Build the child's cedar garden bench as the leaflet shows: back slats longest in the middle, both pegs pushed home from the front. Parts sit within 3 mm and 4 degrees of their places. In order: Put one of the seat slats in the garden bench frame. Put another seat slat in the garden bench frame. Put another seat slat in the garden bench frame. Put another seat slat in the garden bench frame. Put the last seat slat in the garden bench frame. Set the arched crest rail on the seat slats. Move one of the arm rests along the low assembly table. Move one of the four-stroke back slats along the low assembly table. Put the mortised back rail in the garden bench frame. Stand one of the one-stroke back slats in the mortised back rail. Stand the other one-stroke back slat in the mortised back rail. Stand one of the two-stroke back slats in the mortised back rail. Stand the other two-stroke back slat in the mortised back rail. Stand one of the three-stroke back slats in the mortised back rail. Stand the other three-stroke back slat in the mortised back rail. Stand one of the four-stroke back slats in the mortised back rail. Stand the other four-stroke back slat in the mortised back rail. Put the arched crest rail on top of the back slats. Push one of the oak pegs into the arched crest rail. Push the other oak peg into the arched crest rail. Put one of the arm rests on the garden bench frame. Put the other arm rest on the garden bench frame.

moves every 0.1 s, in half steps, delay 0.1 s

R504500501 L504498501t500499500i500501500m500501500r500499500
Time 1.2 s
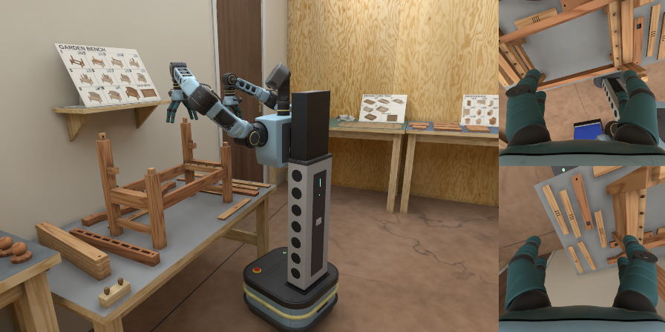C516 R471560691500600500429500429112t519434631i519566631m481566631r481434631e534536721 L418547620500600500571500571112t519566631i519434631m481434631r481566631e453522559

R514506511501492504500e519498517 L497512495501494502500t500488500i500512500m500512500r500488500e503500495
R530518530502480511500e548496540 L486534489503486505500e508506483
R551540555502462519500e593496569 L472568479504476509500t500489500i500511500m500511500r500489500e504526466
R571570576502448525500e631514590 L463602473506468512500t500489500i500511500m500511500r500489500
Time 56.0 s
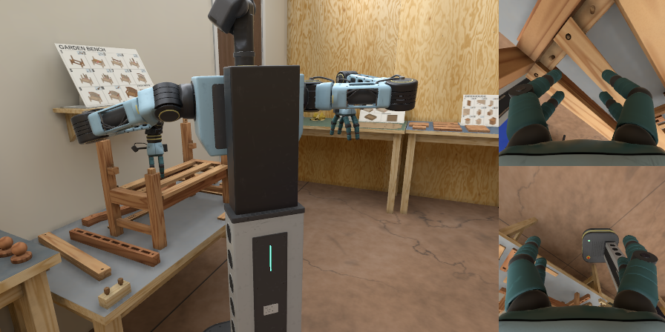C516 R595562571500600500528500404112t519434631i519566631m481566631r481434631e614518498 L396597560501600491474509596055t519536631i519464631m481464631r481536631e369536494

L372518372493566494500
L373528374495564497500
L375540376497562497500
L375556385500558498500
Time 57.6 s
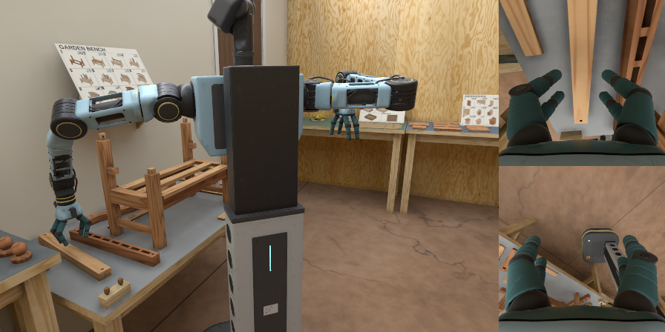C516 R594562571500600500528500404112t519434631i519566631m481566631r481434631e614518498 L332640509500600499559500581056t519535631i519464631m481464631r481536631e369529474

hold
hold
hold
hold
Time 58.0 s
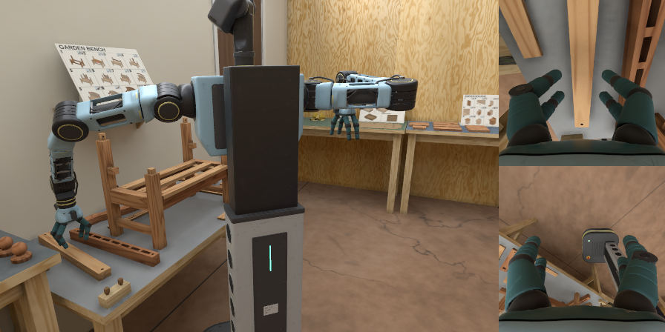C516 R594562571500600500528500404112t519434631i519566631m481566631r481434631e614518498 L332642509500600500560501580056t519535631i519464631m481464631r481536631e369530475

hold
L502500500
L503500503
hold
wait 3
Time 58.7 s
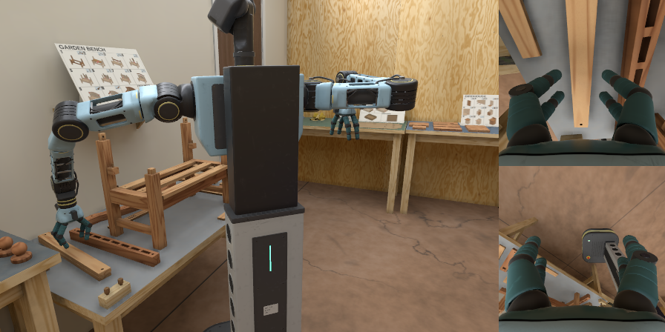C516 R594562571500600500528500404112t519434631i519566631m481566631r481434631e614518498 L332642510500600500559501580056t519535631i519464631m481464631r481536631e369530475

L505522497500500498500t500503500i500498500m500498500r500502501
L508546494
L508562494m500498500
L506562493r500501500
L503554497
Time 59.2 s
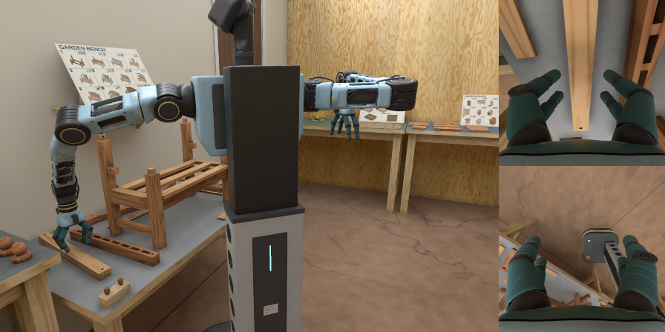C516 R594562571500600500528500404112t519434631i519566631m481566631r481434631e614518498 L333647509501600500559500580059t519538631i519463631m481463631r481538631e369534477

L502544499
L502530499
hold
hold
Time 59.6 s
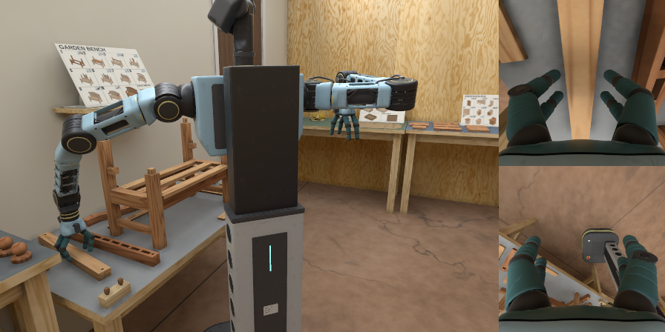C516 R594562571500600500528500404112t519434631i519566631m481566631r481434631e614518498 L333654509501600500559500580060t519538631i519462631m481462631r481538631e371541479

hold
hold
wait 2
Lt500488500i500512500m500512500r500488500
hold
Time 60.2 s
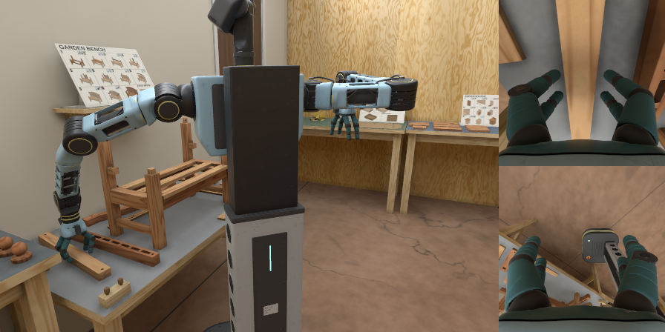C516 R594562571500600500528500404112t519434631i519566631m481566631r481434631e614518498 L334656509501600500560500580060t519538631i519462631m481462631r481538631e371541480

Lt500488500i500512500m500512500r500488500
Lt500499499i500503499m500503499r500497499
Lt500490497i500517495m500516495r500484495
Lt500480493i500532488m500531488r500469488
Lt500474490i500538482m500538483r500462483
Li500537483
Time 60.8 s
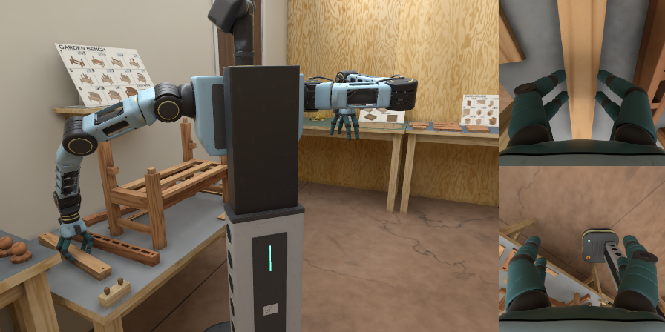C516 R594562571500600500528500404112t519434631i519566631m481566631r481434631e614518498 L333656509501600500559500580040t519528630i519472631m481472630r481528631e371541480

L500484500t500476491
L500462500
L500432502500498502500
L503408507498494501500
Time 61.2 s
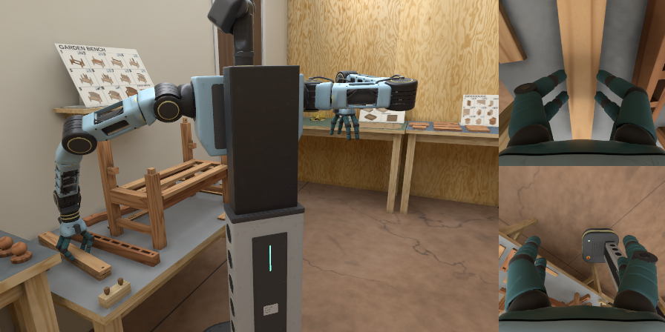C516 R594562571500600500528500404112t519434631i519566631m481566631r481434631e614518498 L333654509501600500560500580039t519527630i519472631m481473630r481527631e370540479

L502382517493486503500
L505360530488478506500
L507344543484468509500
L506336553481462510500
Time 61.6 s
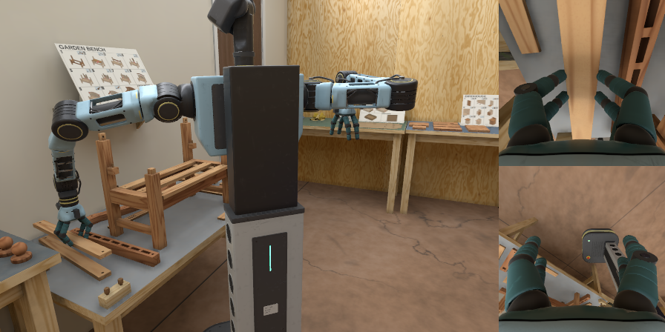C516 R594562571500600500528500404112t519434631i519566631m481566631r481434631e614518498 L334639511499600497555503583039t519527630i519472631m481473630r481527631e369528474

L507332557479456510500
L513330558480454508500
L522330556482452506500
L533330551487454501500
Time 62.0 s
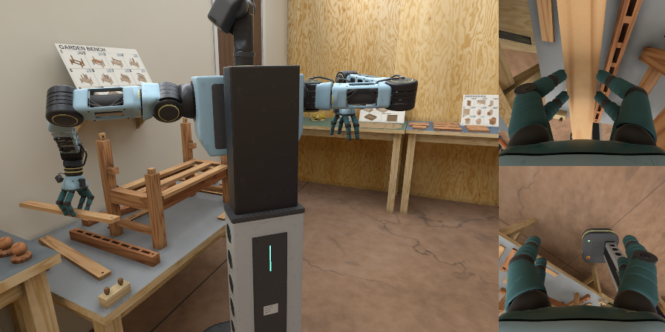C516 R594562571500600500528500404112t519434631i519566631m481566631r481434631e614518498 L335614519496599487536514592038t519527630i519472631m481473630r481527631e369518470

L547332546495454497500e503482486
L559334538502456492500e507480479
L572338535509456490500e511476472
L589348533513458487500e511478472
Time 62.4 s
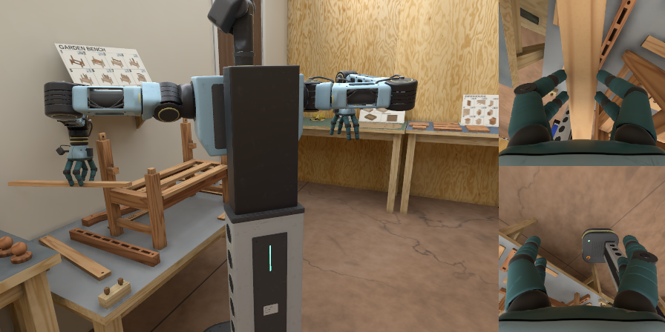C516 R594562571500600500528500404112t519434631i519566631m481566631r481434631e614518498 L341588527500598482512518598038t519527630i519472631m481473630r481527631e370515468

L603368542516456485500
L618394556513454487500
L628428575511452490500
L635462591506452493500
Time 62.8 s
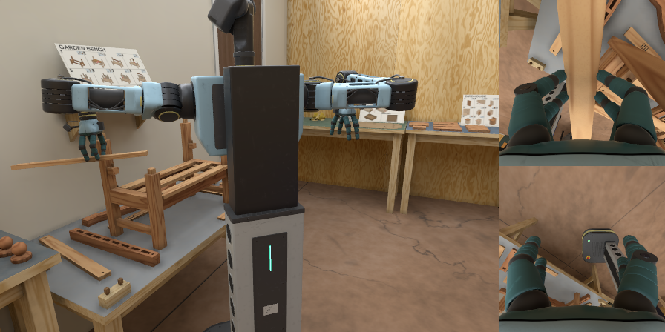C516 R594562571500600500528500404112t519434631i519566631m481566631r481434631e614518498 L355567533509599491490510599038t519527630i519472631m481473630r481527631e371512465

L637494602501452496500
L635520609496452499500
L632538613494454501500
L627550618493456503500
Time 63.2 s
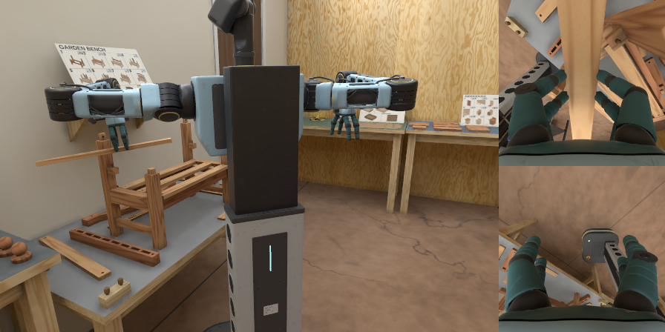C516 R594562571500600500528500404112t519434631i519566631m481566631r481434631e614518498 L376564548512599495466509593038t519527630i519472631m481473630r481527631e368518475

L619556622493458503500
L612560627495458505500e530574653
L602560635496456507500e545562652
L588558642498456510500
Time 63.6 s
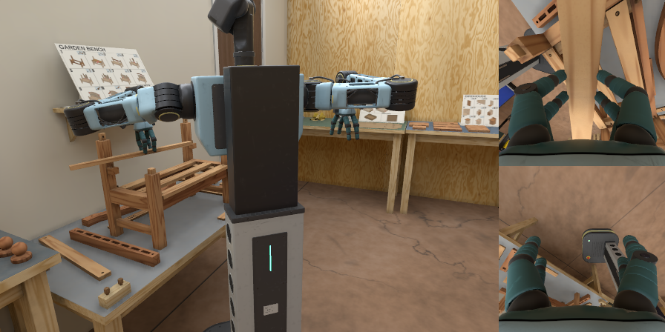C516 R594562571500600500528500404112t519434631i519566631m481566631r481434631e614518498 L394572566512599493445512582038t519527630i519472631m481473630r481527631e369532497

L570556652502456511500
L547554659503456513500
L526558660507458514500
L511564657509462516500
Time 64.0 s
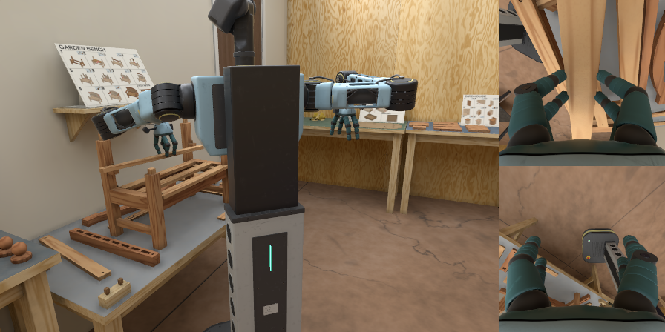C516 R595562571500600500528500404112t519434631i519566631m481566631r481434631e614518498 L406581589509599494426511567038t519527630i519472631m481473630r481527631e379539520

L501572638509466514500
L495580610509474514500
L493582574508482510500
L494576544506488508500
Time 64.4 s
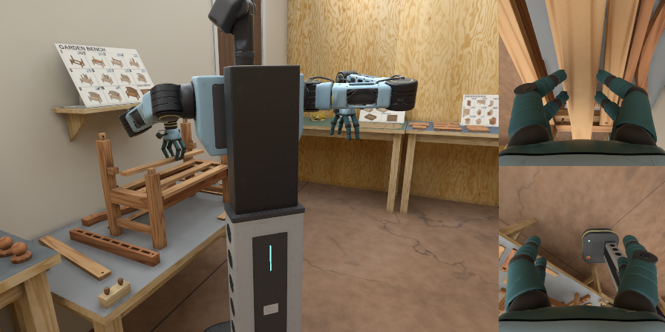C516 R595562571500600500528500404112t519434631i519566631m481566631r481434631e614518498 L407592612503600497415504552038t519527630i519472631m481473630r481527631e394539538

L495560521
hold
L496518501
hold
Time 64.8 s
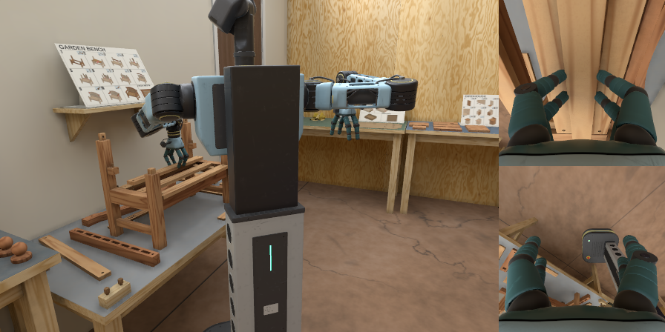C516 R595562571500600500528500404112t519434631i519566631m481566631r481434631e614518498 L407603618501600499412501547038t519527630i519472631m481473630r481527631e401541542

hold
hold
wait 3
L497496495
L495496495
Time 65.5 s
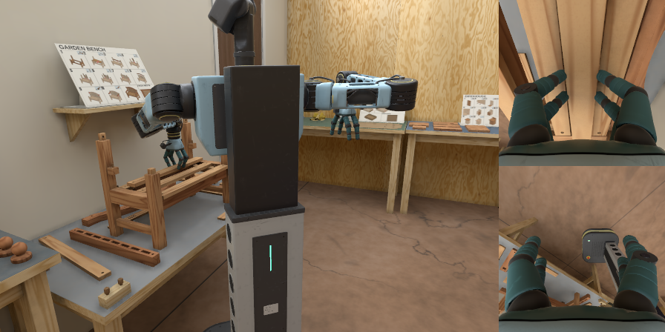C516 R595562571500600500528500404112t519434631i519566631m481566631r481434631e614518498 L407604618500600500412500547038t519527630i519472631m481473630r481527631e401542542

hold
hold
hold
hold
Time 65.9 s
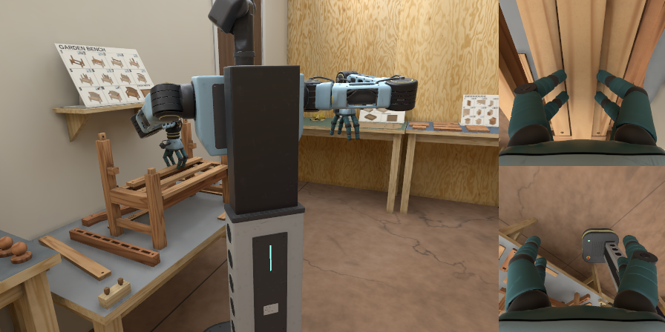C516 R595562571500600500528500404112t519434631i519566631m481566631r481434631e614518498 L406603618500600500412500547038t519527630i519472631m481473630r481527631e401542541

L501500496t500477492i500538482m500537483
L501504496500502500500
L501506496
L501510496
L500510498
L500512498
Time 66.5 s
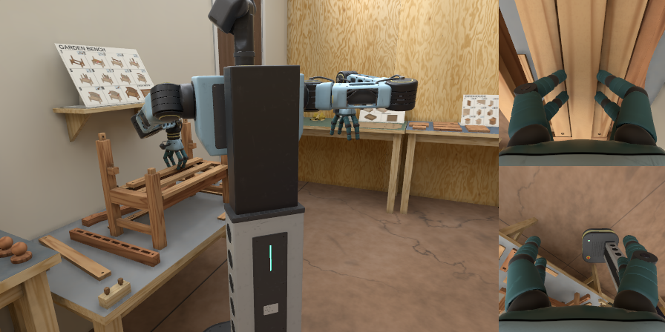C516 R595562571500600500528500404112t519434631i519566631m481566631r481434631e614518498 L406604618500600500412500548038t519527630i519472631m481473630r481527631e401542541

L499510498
L499510496
L499508496
hold
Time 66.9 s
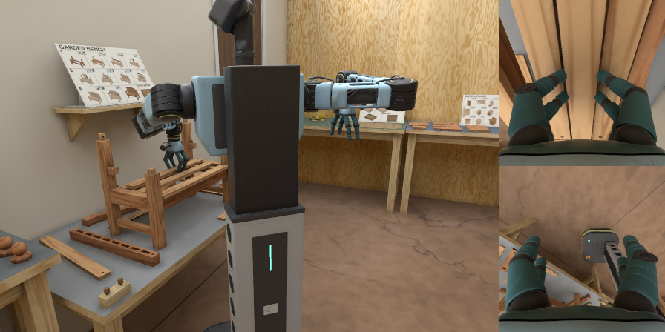C516 R595562571500600500528500404112t519434631i519566631m481566631r481434631e614518498 L406606618500600500412500548038t519527630i519472631m481473630r481527631e401543542

hold
hold
L499502498t500488497i500521494m500520494r500481494
Lt500499500i500499500m500499500r500499500
Lt500502500i500498500m500498500r500502500
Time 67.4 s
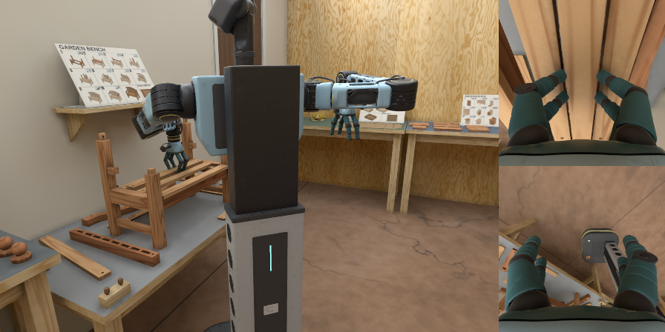C516 R595562571500600500528500404112t519434631i519566631m481566631r481434631e614518498 L406607618500600500412500548039t519527630i519472631m481472630r481527631e401543541

Lt500504500i500496500m500496500r500504500
Lt500506500i500495500m500495500r500506500
Lt500506500i500494500m500495500r500507500
Lt500503500i500494500r500507500
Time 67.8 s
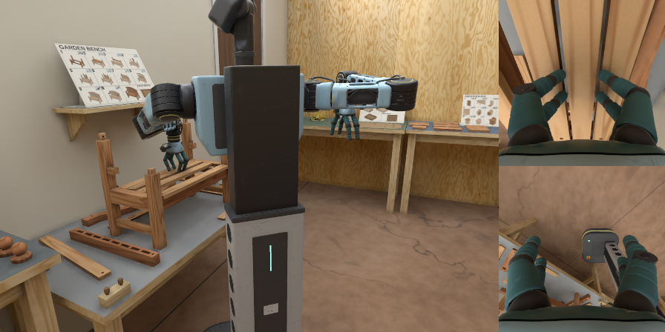C516 R595562571500600500528500404112t519434631i519566631m481566631r481434631e614518498 L406607618500600500412500548046t519531630i519470631m481468631r481530630e402543542

L501498496500500498500t500501501i500493501r500505501
Lm500500501r500502501
hold
L499500498i500501500
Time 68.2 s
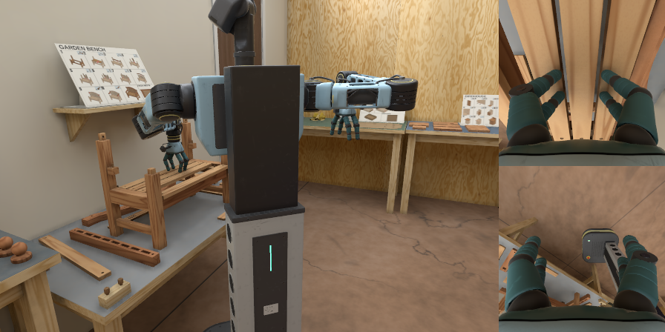C516 R595562571500600500528500404112t519434631i519566631m481566631r481434631e614518498 L406607617500600500412500548054t519534631i519464631m481465631r481536631e401543541

Lr500499500
Li500502500r500498500
Lt499500500
Li500501500r500498500
L499488498t499505500i500497500m500496500r500502500
L499464498
L494438488500504500500t500504500
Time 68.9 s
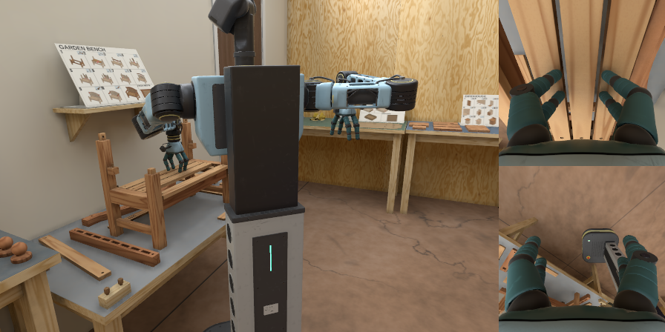C516 R595562571500600500528500404112t519434631i519566631m481566631r481434631e614518498 L406607617501600500412501548057t518537631i519464631m481464632r481536631e401543541

L486418472499512498500t501501500
L470428442495526497500
L451458402493542494500t500499500
L438488369491556494500
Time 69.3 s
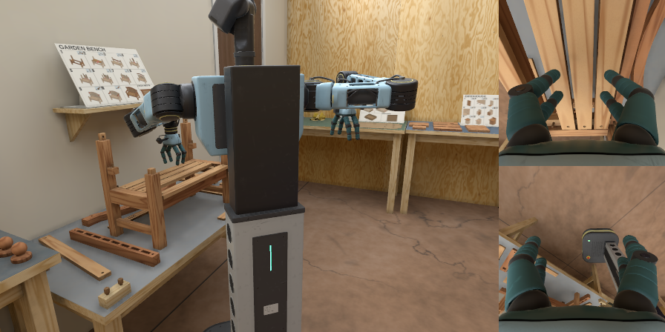C516 R595562571500600500528500404112t519434631i519566631m481566631r481434631e614518498 L404596613501600499416501554061t519539631i519462631m481462631r481538631e395540538

L433504345491566496500
L437504331492574500500
L444496325493576504500
L449492324495578505500
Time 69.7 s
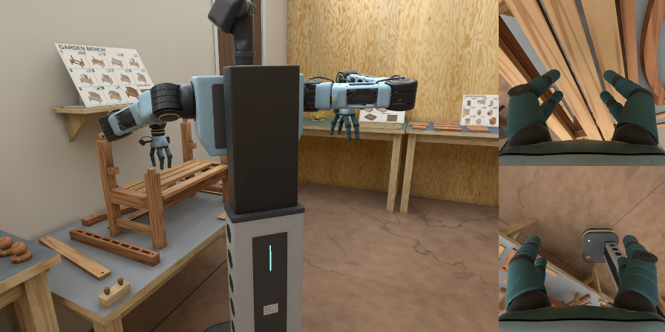C516 R594562571500600500528500404112t519434631i519566631m481566631r481434631e614518498 L394596591501600496439504579060t518538631i519462631m481462631r481538631e380541521

L449490322495576505500
L445494323494576501500
L440500326492574498500
L432510332491570494500
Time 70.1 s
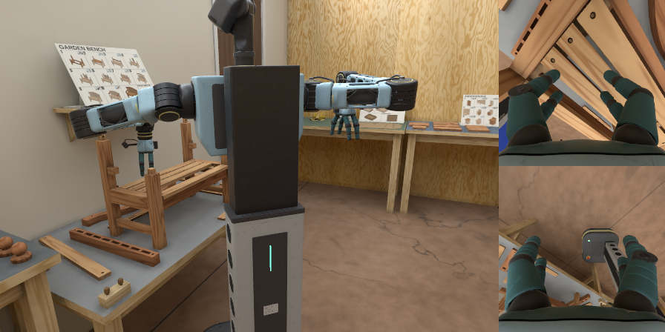C516 R595562571500600500528500404112t519434631i519566631m481566631r481434631e614518498 L386594564496600495475504597060t518538631i519462631m481462631r481538631e369534496

L424522339490566489500
L414540349491562488500
L405558363493558488500
L397576378496552491500
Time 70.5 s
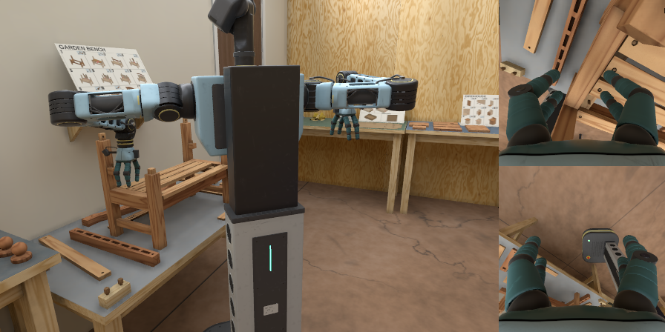C516 R595562571500600500528500404112t519434631i519566631m481566631r481434631e614518498 L374598540499600492510508599060t518538631i519462631m481462631r481538631e368521474

L390590392499548494500
L386600406505544497500
L384608416509540498500
L385614422510538500500
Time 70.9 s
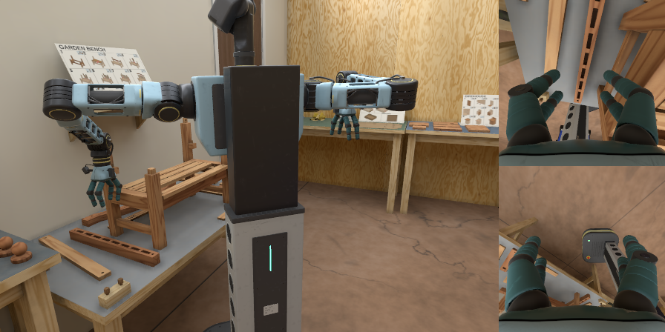C516 R595562571500600500528500404112t519434631i519566631m481566631r481434631e614518498 L358612524501600492535507593061t518538631i519462631m481462631r481538631e370515467

L387620429510536500500
L396620437510532502500
L410618446510528502500
L429606459507522504500
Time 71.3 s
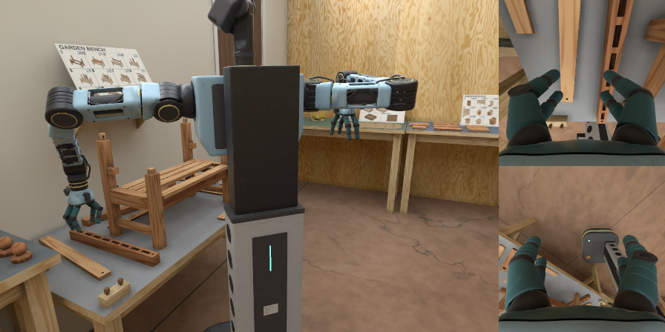C516 R594562571500600500528500404112t519434631i519566631m481566631r481434631e614518498 L341631514502600497552502585061t518538631i519462631m481462631r481538631e369520470

L453592471505516503500
L473568482
hold
L497520497
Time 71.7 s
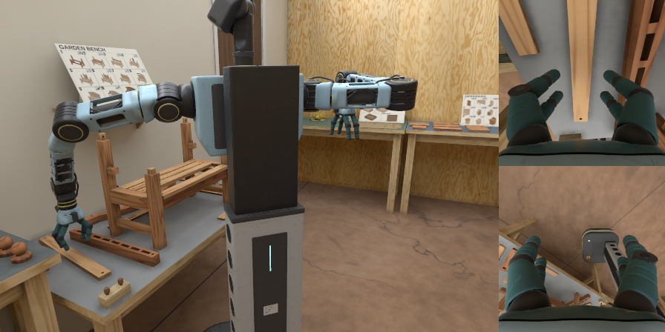C516 R594562571500600500528500404112t519434631i519566631m481566631r481434631e614518498 L333644509501600499559500581061t518538631i519462631m481462631r481538631e369530475

L500506500
hold
hold
hold
hold
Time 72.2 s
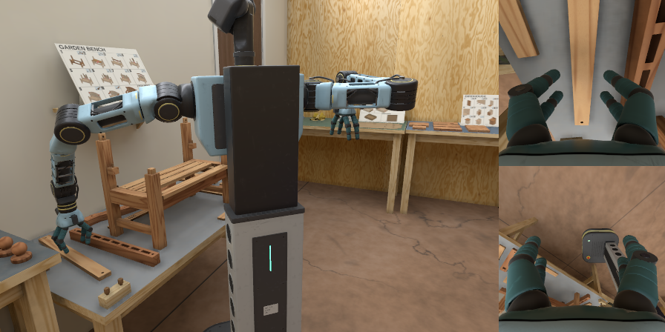C516 R594562571500600500528500404112t519434631i519566631m481566631r481434631e614518498 L333646509500600500559500581061t518538631i519462631m481462631r481538631e369532476

L501500502
L503500503
hold
hold
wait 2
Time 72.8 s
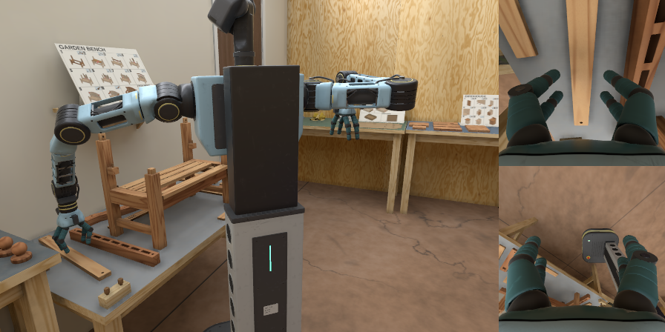C516 R594562571500600500528500404112t519434631i519566631m481566631r481434631e614518498 L333646509500600500559500581061t518538631i519462631m481462631r481538631e369532476

L500524502
L500548502
L500564502
L500562502
L500554500
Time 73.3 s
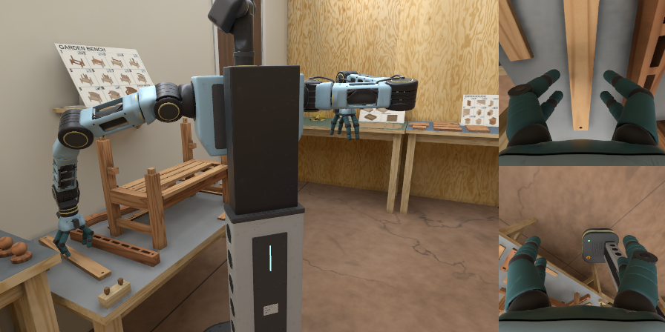C516 R594562571500600500528500404112t519434631i519566631m481566631r481434631e614518498 L333652510501600500559500581061t518538631i519462631m481462631r481538631e370537479

L500542500
L500528498
hold
hold
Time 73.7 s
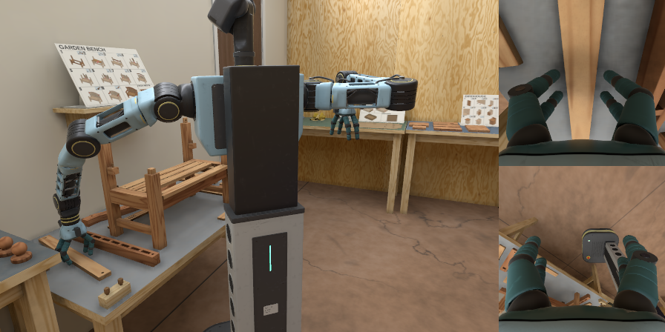C516 R594562571500600500528500404112t519434631i519566631m481566631r481434631e614518498 L333659510501600500559500581061t518538631i519462631m481462631r481538631e372545483

hold
hold
Lt500494500i500506500m500506500r500494500
Lt500488500i500512500m500512500r500488500
Lt500488500i500512500r500488500
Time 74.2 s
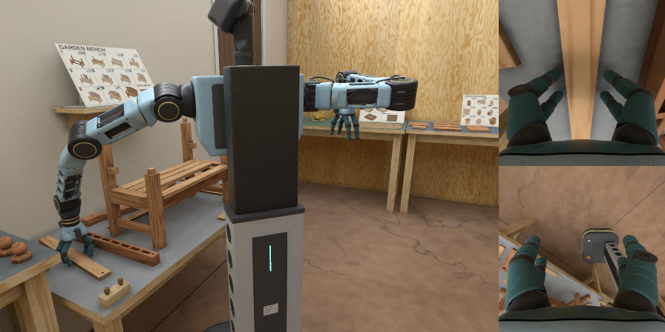C516 R594562571500600500528500404112t519434631i519566631m481566631r481434631e614518498 L333660510500600500559500581059t518537631i519462631m481463632r481537631e372545483

Lt500489500i500512500m500512500r500488500
Lt500496499i500507498m500508498r500493498
Lt500486495i500523492m500523492r500478492
Lt500476490i500537483m500537483r500465483
Lt500474490i500539482m500539482r500462482
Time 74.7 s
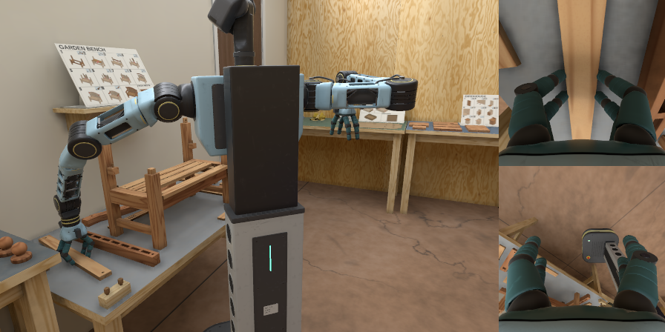C516 R594562571500600500528500404112t519434631i519566631m481566631r481434631e614518498 L333660510500600500559500581039t518527631i519472631m481472631r481527631e372545483

L500496500t500475490i500538482m500538482
L500476500
L500450500
L503420503498498500500
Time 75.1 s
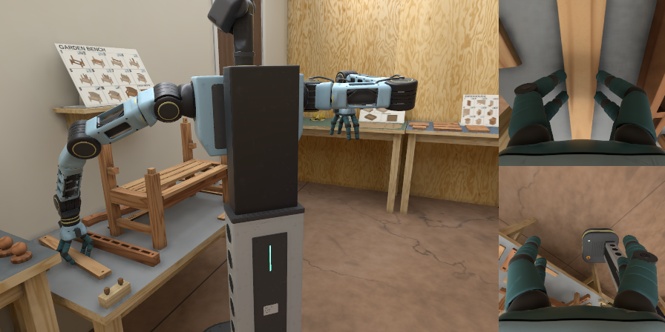C516 R594562571500600500528500404112t519434631i519566631m481566631r481434631e614518498 L333659510500600500559500581038t518526630i519472631m481472631r481527631e372545483

L507396506496494499500
L515370514489486493500
L524350522482478490500
L532336530476470486500
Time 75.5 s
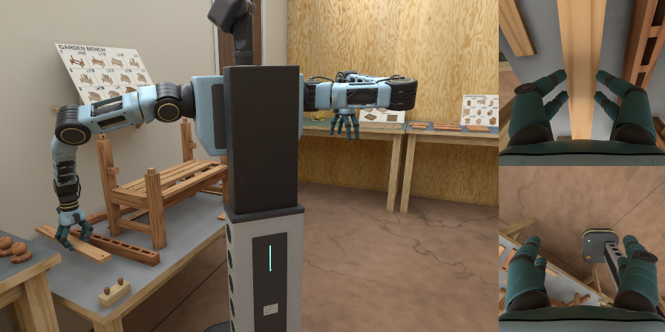C516 R594562571500600500528500404112t519434631i519566631m481566631r481434631e614518498 L334643511502600497556502583038t518526630i519472631m481472631r481527631e369533477

L535330535471466485500
L540328538469462485500
L546328541469460483500
L554330543471458483500
